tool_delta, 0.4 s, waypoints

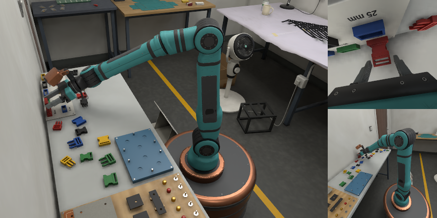R -496 710 965, -84 39 -38, 41 0 -91, 61. Base. Camera 1632, 2 60 80, 100 -4 0

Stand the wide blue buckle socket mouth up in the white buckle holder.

R485500485499500500500 B500500500
